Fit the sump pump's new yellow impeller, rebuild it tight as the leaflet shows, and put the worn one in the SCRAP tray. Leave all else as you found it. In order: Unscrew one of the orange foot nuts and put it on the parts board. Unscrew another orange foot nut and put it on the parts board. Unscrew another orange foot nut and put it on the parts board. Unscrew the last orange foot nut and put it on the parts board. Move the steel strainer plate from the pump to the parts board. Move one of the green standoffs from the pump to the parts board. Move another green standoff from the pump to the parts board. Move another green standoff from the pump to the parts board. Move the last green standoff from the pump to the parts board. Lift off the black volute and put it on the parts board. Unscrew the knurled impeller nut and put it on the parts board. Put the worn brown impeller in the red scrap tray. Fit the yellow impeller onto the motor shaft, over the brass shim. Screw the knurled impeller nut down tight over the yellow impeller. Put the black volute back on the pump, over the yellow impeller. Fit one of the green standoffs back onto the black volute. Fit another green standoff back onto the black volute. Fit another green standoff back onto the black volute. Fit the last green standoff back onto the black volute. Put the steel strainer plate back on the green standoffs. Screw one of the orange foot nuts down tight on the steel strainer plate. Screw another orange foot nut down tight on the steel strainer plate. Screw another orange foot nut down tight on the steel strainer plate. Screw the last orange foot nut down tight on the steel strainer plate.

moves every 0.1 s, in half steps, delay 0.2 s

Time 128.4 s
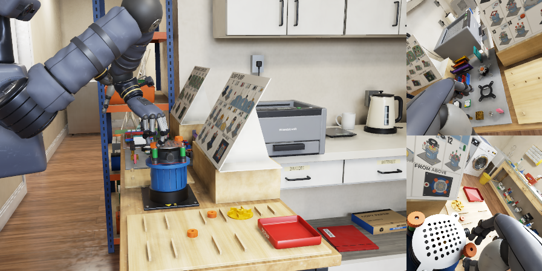C512 R467564533503600498566496425030t515524624i524569625m506569625r490540566l479540559e467479489 L423553627500600500415500448096t515512623i521394624m504394625r487393622l472396602e333538638

hold
R501500498
hold
Rt500501500i500499500
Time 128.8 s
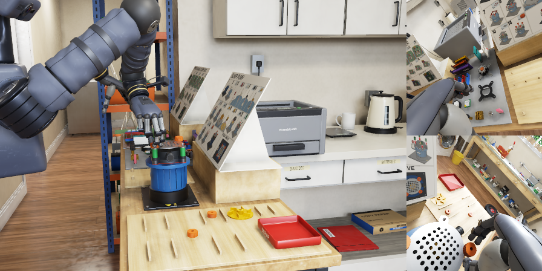C512 R466564533502600497552496414030t515524624i524569625m506569625r490540566l479540559e467479490 L423553627500600500415500448096t515512623i521394624m504394625r487393622l472396602e333538638

Rt500505500i500495500m500496500
R500502500500498500500t500505500
R500502500500496500500t500505500i500495500m500496500
R500500500500494500500t500505500i500495500m500496500
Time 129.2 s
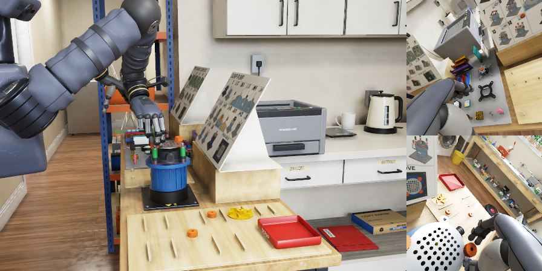C512 R467564534502600497552496415025t515527624i524566625m506567625r490540566l479540559e467479490 L423553627500600500415500448096t515512623i521394624m504394625r487393622l472396602e333538638

R500500500500482500500t500499500i500495500m500496500
R500500500500464500500t500502499i500498499m501500500
R500500500500436500500t500508498i499497499m500498499r500500499l500500499
R500500500500408500500t501513497i499495498m500497498r500500497l500500497
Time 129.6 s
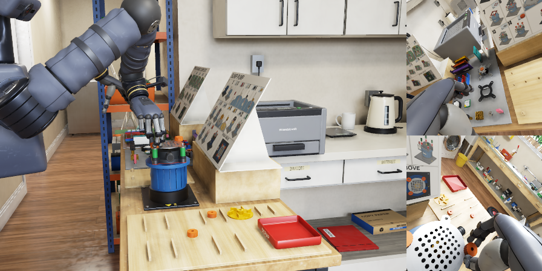C512 R467564534502600497561496421020t515528625i524563626m506564625r490540566l479540559e467478488 L423553627500600500415500448096t515512623i521394624m504394625r487393622l472396602e333538638

R498500499500392500500t501513496i499494498m500495498l501500497e513486432
R500500497500388500500t501513496i499493498m500494498r500500497
R501498498500388500500t501512497r500500497l501501498e527508394
R501498498502388501500l500500498
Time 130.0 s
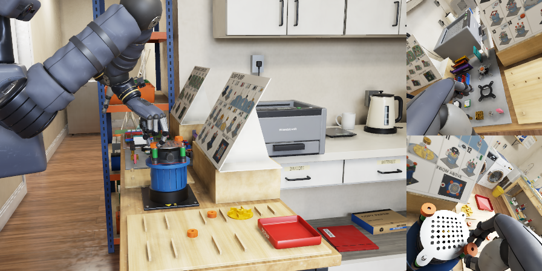C512 R467565534504600499598496480018t515530624i524563625m506564625r490540563l479540556e470476474 L423553627500600500415500448096t515512623i521394624m504394625r487393622l472396602e333538638

R501500498502392501500r500500497l500500498e527538369
R501500498501396498500
R500498500501404498500r500501497l500501498e511548391
R502500501502418501500e498530419
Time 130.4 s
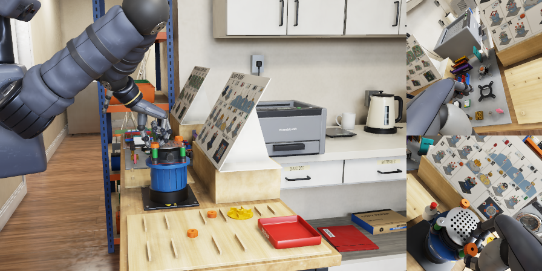C512 R467564533503600502574497567018t515530624i524562625m506563625r490540559l479540554e475484447 L423553627500600500415500448096t515512623i521394624m504394625r487393622l472396602e333538638

R503500500502430501500
R500500500500434500500r499501499l500501499
R502500501500438500500e512540471
R502498501502440501500e525568474
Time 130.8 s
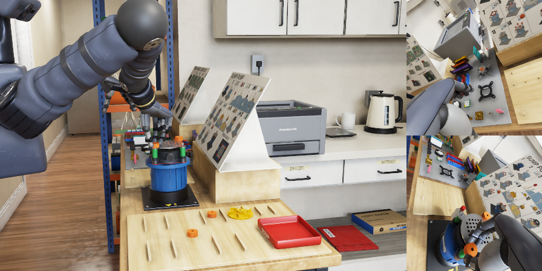C512 R467564533501600503532497595018t516530624i524562625m506563625r490541557l479541552e475490434 L423553627500600500415500448096t515512623i521394624m504394625r487393622l472396602e333538638

R502498501502438501500i499495498m500496498r500501499l500500499e531584482
R502500501500434500500e532588496
R502500501501426498500e532592512
R502498501500420500500e533590533
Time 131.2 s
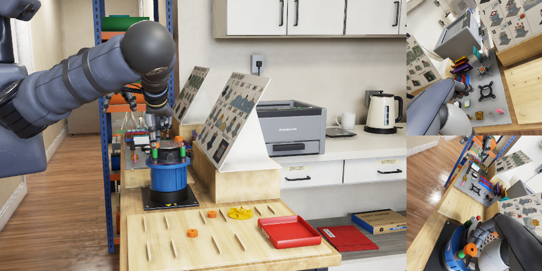C512 R467564533499600503486496599018t516529625i524562625m506563625r490542556l478542551e481506430 L423553627500600500415500448096t515512623i521394624m504394625r487393622l472396602e333538638

R502500501500408500500
R500500503500396500500
R500498503500388500500
R499500502499386502500e518508612
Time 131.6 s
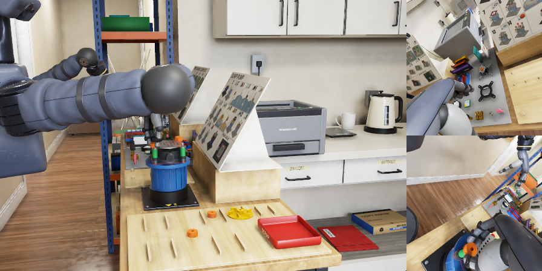C512 R467564533498600503429496571018t516530624i524563625m506564625r490542556l478542551e487520441 L423553627500600500415500448096t515512623i521394624m504394625r487393622l472396602e333538638

R497500503497386500500t498512496i499493498m500495498r500501500
R497498503498384499500e500486615
R499498502498384499500
R497498503498386499500e484470599
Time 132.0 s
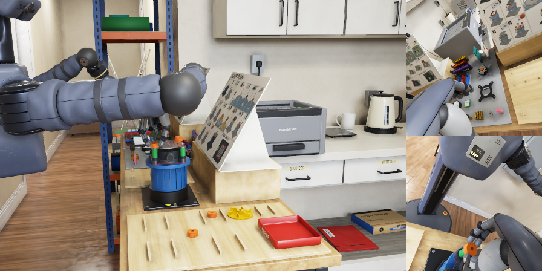C512 R467564533496600500402496482018t516530624i524563625m506564625r490543556l478542551e490521464 L423553627500600500415500448096t515512623i521394624m504394625r487393622l472396602e333538638

R496498502498386499500e473428585
R496498502498386496500e459396576
R497498500498386496500e454402563
R497498500498386496500e457418542
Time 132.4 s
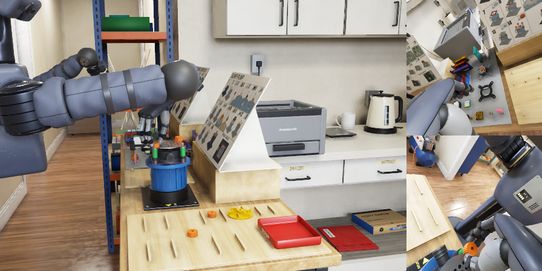C512 R467564534496600498440496420018t515530624i524563625m506564625r490543556l478542551e485508482 L424553627500600500415500448096t515512623i521394624m504394625r487393622l472396602e333538638

R498498499497414497500e470450527
R498498499498460499500
R500498500498490499500
hold
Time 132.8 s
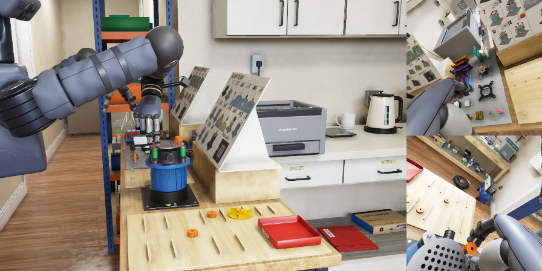C512 R467564534499600496506497400018t515530624i524563625m506564625r490543556l478542551e479497488 L423553627500600500415500448096t515512623i521394624m504394625r487393622l472396602e333538638

hold
R498498499
Rt500508498i499495499m500496499
R498498499500502500500t500502500i500499500m500499500
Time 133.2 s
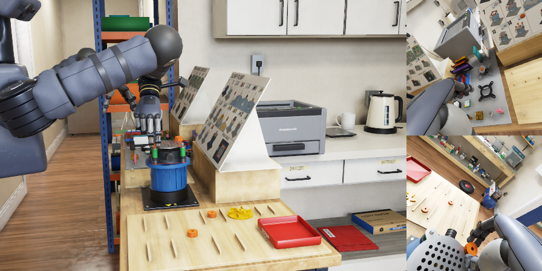C512 R467564534500600496506496400018t515530624i524563625m506564625r490543556l478542551e479497488 L423553627500600500415500448096t515512623i521394624m504394625r487393622l472396602e333538638

R498498499500510500500t500499500i500501500m500501500
R500498500500528500500t500498500i500502500m500502500
R500500500500550500500t500497500i500504500m500504500e504502493
R501500498500578500500t500497500i500504500
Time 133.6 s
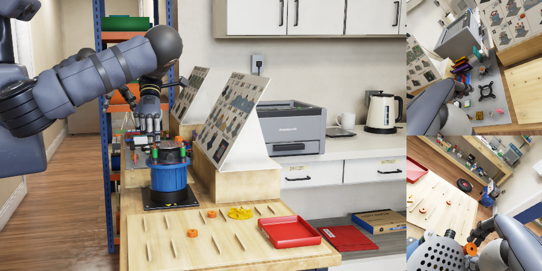C512 R467564534499600496496496400022t515528624i525565625m506565625r490543556l478542551e479497488 L423553627500600500415500448096t515512623i521394624m504394625r487393622l472396602e333538638

R501500498498600499500e514506468
R501500498500610500500i499502500m500501500r500498503l500499504
R501500498500612500500t500499500m500501500r500499503l500499503e520506433
R501500498500612500500t500499500r500498506l501498505e526522414
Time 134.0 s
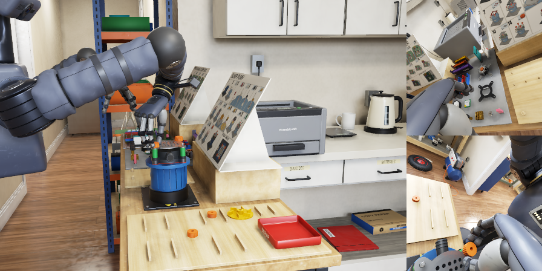C512 R467564534497600497432496426028t515525624i524569626m506569625r490542557l478541552e482499481 L423553627500600500415500448096t515512623i521394624m504394625r487393622l472396602e333538638

R500500497500612500500r500500504l500500503e530544394
R501500496502614501500r500500504l500501503e522544385
R503500497503614500500r500500502l500500502
R500500497501612498500r500500502e488492390
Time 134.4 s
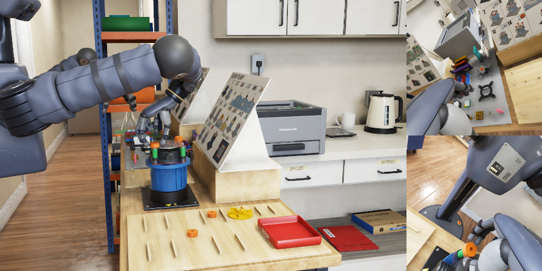C512 R467564534496600499400496504030t515525624i524569626m506569625r490541563l478540557e487505460 L423553627500600500415500448096t515512623i521394624m504394625r487393622l472396602e333538638

R496498499500610500500
R497498500501608498500r500499501l501500501e469468413
R498500499501602498500r500499501e460446432
R498498499503582500500r500499501
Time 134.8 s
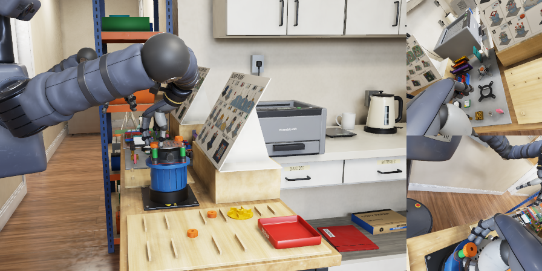C512 R467564534497600501436497577030t515524624i524569626m506569625r490541565l478540558e482501439 L423553627500600500415500448096t515512623i521394624m504394625r487393622l472396602e333538638

R497498500504562498500l500499501
R497500500501552498500e456422505
R497500500498550499500
R498500499498548499500e453422528
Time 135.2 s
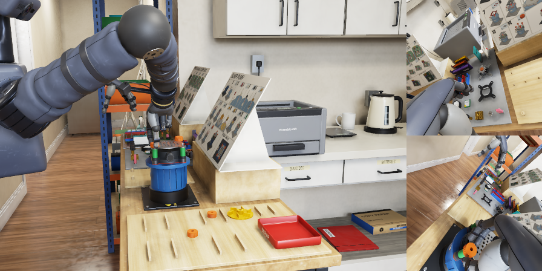C512 R467564534499600504484496599030t515524624i524569626m506569625r490540566l479539559e474487435 L423553627500600500415500448096t515512623i521394624m504394625r487393622l472396602e333538638

R498498499500544500500e473460516
R500500500500540500500e487480512
R501500498500540500500e496494507
R500500500500540500500e511514499
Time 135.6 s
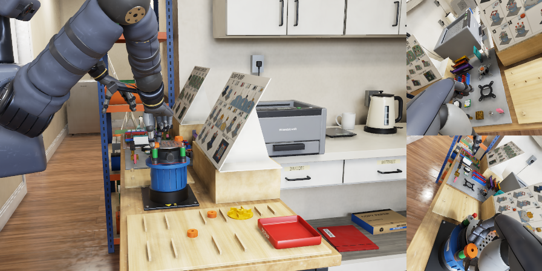C512 R467564533501600503521497598030t515524624i524569626m506569625r490540566l478539560e467476439 L423553627500600500415500448096t515512623i521394624m504394625r487393622l472396602e333538638

R499500502500540500500e523526498
R499500502500556500500e535538514
R502500501500580500500e535526545
R502500501500598500500
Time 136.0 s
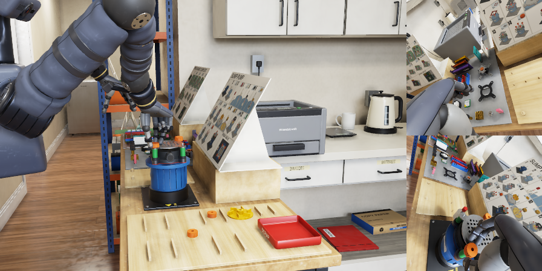C512 R467564533502600503557497582030t515524624i524569626m506569625r490540566l478539560e471481440 L423553627500600500415500448096t515512623i521394624m504394625r487393622l472396602e333538638

R500500503500608500500
R497498503498612499500e471456636
R497500503498614499500
R499500502498614499500e463482618
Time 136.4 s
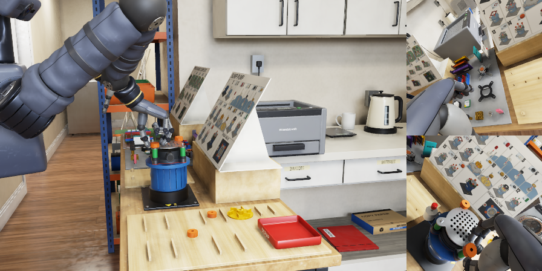C512 R467564534503600502597497525030t515524624i524569626m506569625r490540566l478539560e471476463 L423553627500600500415500448096t515512623i521394624m504394625r487393622l472396602e333538638

R501502498497614500500e481508597
R498500499499614502500e501530577
R498502499499612502500e498526561
R500502500499590502500e488510545
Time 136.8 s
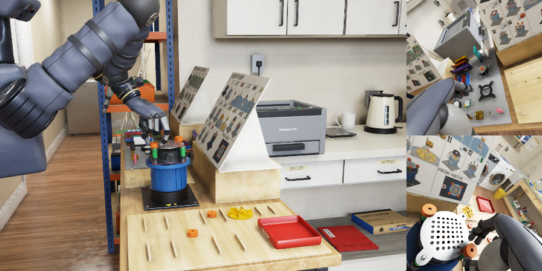C512 R467564534504600499582496443030t515524624i524569626m506569625r490540566l478539560e468477484 L423553627500600500415500448096t515512623i521394624m504394625r487393622l472396602e333538638

R499500502499548502500
hold
hold
hold
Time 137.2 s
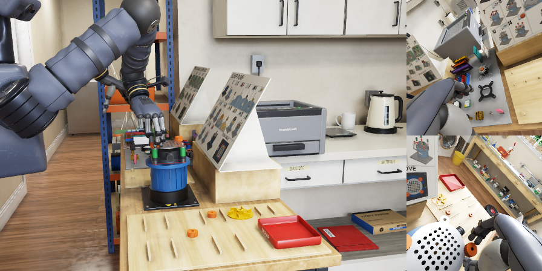C512 R467564534502600496552496414030t515524624i524569626m506569625r490540566l478539560e466479490 L423553627500600500415500448096t515512623i521394624m504394625r487393622l472396602e333538638

R500502500500498500500t500505500i500494500m500495500
R500500500500496500500
R500500497500496500500t500505500i500494500m500495500
R500500497500492500500t500504500i500494500m500495500
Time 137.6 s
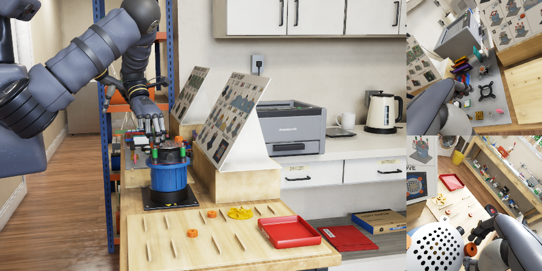C512 R467564534502600496553496415022t515528624i524564626m506565625r490540566l478539560e466479490 L423553627500600500415500448096t515512623i521394624m504394625r487393622l472396602e333538638

R500500500500474500500t500499500i500499500m500495500
R500500500500454500500t500503499i499498499m500499499
R500500500502424501500t500508498i499495498m500498498r500500499l501500499e503484463
R500500500502400501500t500513497i499493498m500496498r500500497l501500497
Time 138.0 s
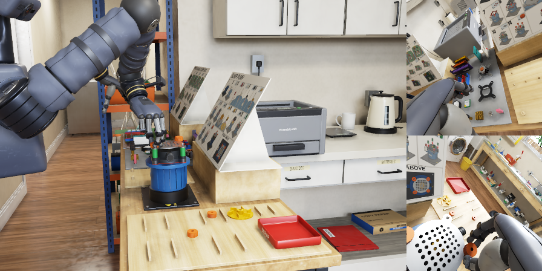C512 R467564533503600497568496427021t516527625i524563626m506563626r490540566l478539560e467478488 L423553627500600500415500448096t515512623i521394624m504394625r487393622l472396602e333538638

R498498499500390500500t500510498i499495499m500496499
R501498498500388500500t501511497i499494498r500500497l501500497e525500406
R501500498502388501500t501511497i499493498m500495498r500500497
R500500497503390500500t501512497m500495498r500500497l500500498e529530373
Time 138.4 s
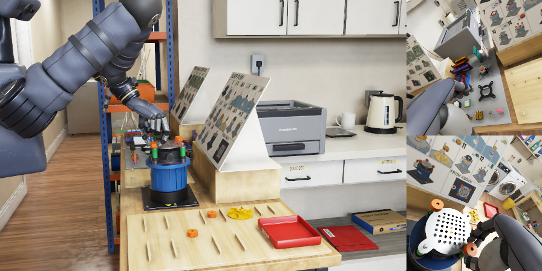C512 R467564534503600499600497499019t515529625i524563626m506563625r490540563l479539556e470476472 L423553627500600500415500448096t515512623i521394624m504394625r487393622l472396602e333538638

R501498498501392498500r500500497l500500498
R500498500500396500500r500500497l500500498
R500500500502410501500l500501498e506544400
R501500498503426500500e492520433
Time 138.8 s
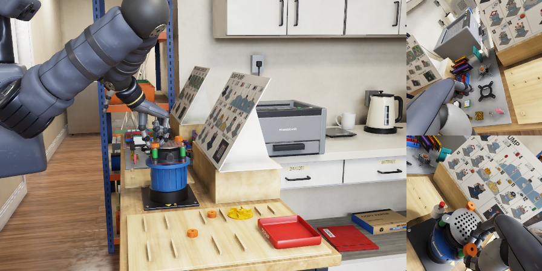C512 R467564533502600502569497573018t515529624i524562626m506563625r490540559l479539554e475485445 L423553627500600500415500448096t515512623i521394624m504394625r487393622l472396602e333538638

R500500500500434500500r500501499l500501499
R500500500500436500500e503528466
R500498500502438501500e519558469
R502498501502438501500r499501499l500501499e531582476
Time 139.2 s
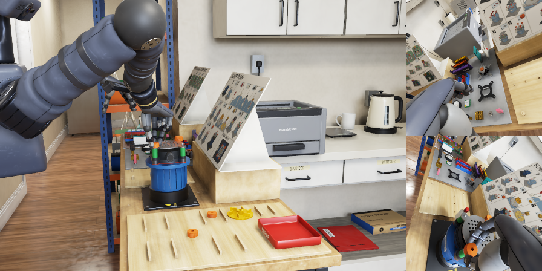C512 R467564533501600503522497597018t515529624i524562626m506563625r491540558l479540552e475490433 L423553627500600500415500448096t515512623i521394624m504394625r487393622l472396602e333538638

R502500501500438500500e532584487
R500498500501432498500e530586505
R500498500500422500500r500502499e534596518
R500500500500414500500e533584538
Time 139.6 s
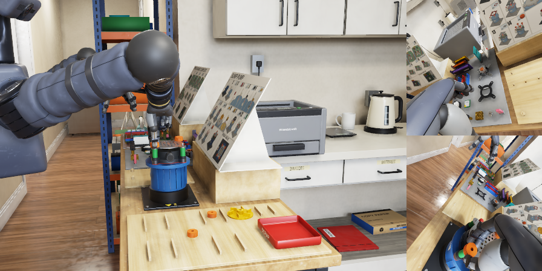C512 R467564533499600503474497597019t515529625i524562626m506563625r490541557l478541551e481508430 L423553627500600500415500448096t515512623i521394624m504394625r487393622l472396602e333538638

R500500500500404500500
R500500500500392500500
R500500500502388501500e521516602
R500500500502388501500 L500500500
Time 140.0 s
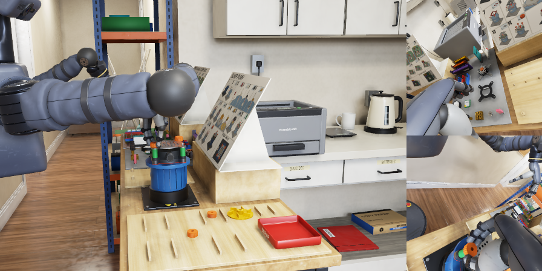C512 R467564533497600502417496555018t515529625i524563626m506563625r490543556l478541551e488521444 L423553627500600500415500448096t515512623i521394624m504394625r487393622l472396602e332538638

R499500502500386500500e505494612
R499498502500386497500e496482610
R499498502500388497500e490482599
R497500500500388497500e480452588
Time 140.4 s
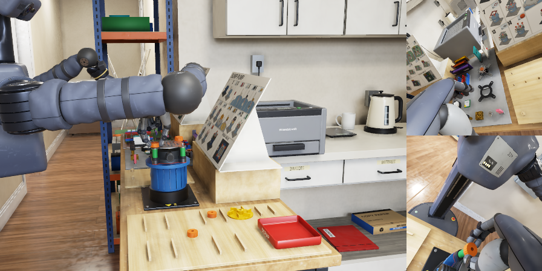C512 R467564533495600500404495473018t516529625i524563626m506563625r490543556l478541551e490521467 L423553627500600500415500448096t515512623i521394624m504394625r487393622l472396602e333538638

R497500500500386497500e467410579
R497498500500386497500e456394567
R499498502500388497500e453406555
R500498500500394497500t498512496e462428533
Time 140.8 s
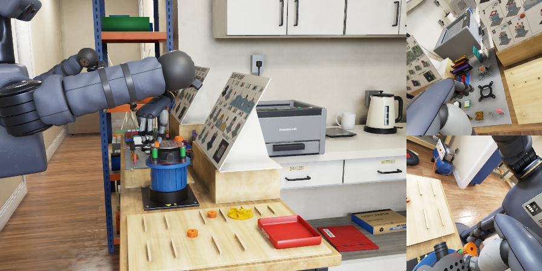C512 R467564534497600497457496410018t517529625i524563626m506563625r490543556l478541551e484506484 L423553627500600500415500448096t515512623i521394624m504394625r487393622l472396602e333538638

R501498498500434497500
R501498498500476497500
hold
hold
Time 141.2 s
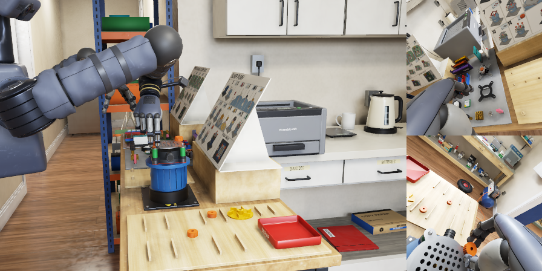C512 R467564534499600496506496400018t516530624i524563626m506563625r490543556l478541551e479497488 L423553627500600500415500448096t515512623i521394624m504394625r487393622l472396602e333538638

hold
hold
R498498499501502498500t500506499i499496499m500497499
R498498499501508498500t501500500i500499500m500499500
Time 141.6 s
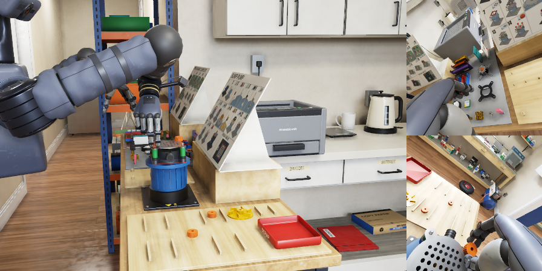C512 R467564534499600496507496400018t515530624i524563626m506563625r490543556l478541551e479497488 L423553627500600500415500448096t515512623i521394624m504394625r487393622l472396602e333538638

R500498500500526500500t500499500i500502500m500502500
R500500500500548500500t500498500i500503500m500503500e502502494
R501500498500576500500t500497500i500504500m500504500
R501500498500600500500t500496500i500506500m500505500r500499502l500499501e514506468
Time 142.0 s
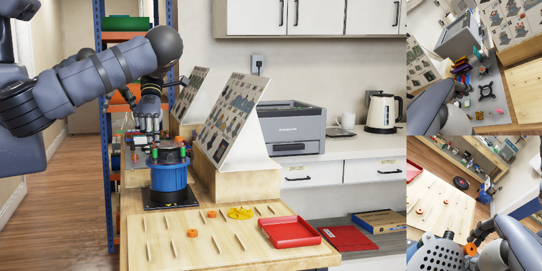C512 R467564534499600496487496401023t515527624i524565626m506565625r490543556l478541551e479497488 L423553627500600500415500448096t515512623i521394624m504394625r487393622l472396602e333538638

R501502498500610500500i500504500m500503500r500497503l501497503
R503500497500612500500t500499500r500498506l501498505e519504437
R501500498502612501500e524518416
R500500497502612501500r500500503l500500502e531546398
